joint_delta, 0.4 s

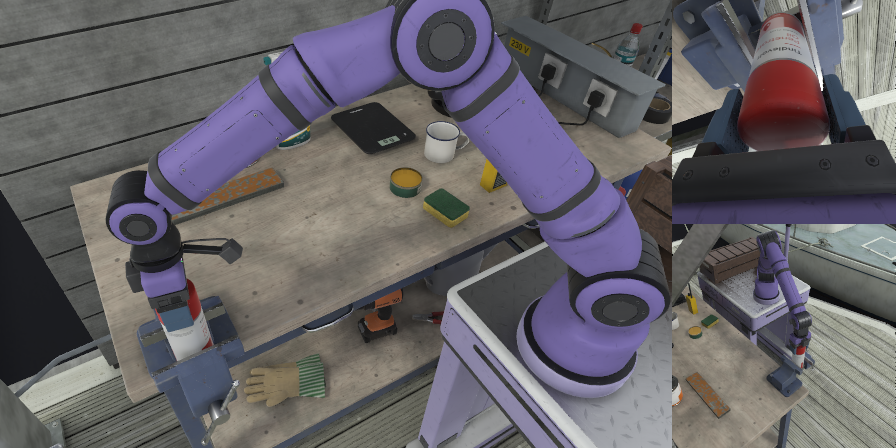R joints 44 38 24 90 -13 57 -8, 821 -375 1112, 0 7 -100, 17 98 7, 65. Camera 831 146 1737, -35 -62 -70, -87 49 0

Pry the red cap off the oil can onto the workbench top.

R537506541475536548470490
